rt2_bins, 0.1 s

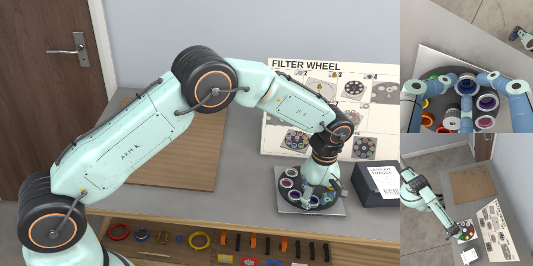R 217 -567 38, 0 0 -100, 16 99 0, 33, tips 0 -23 146, 21 13 146, -21 13 146. Base. Camera -483 -313 829, 78 5 -63, 5 -100 -2

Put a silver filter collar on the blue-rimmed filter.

0 128 128 128 128 128 128 223 128 128 128 128 128 128 128 128 128 128 128 128
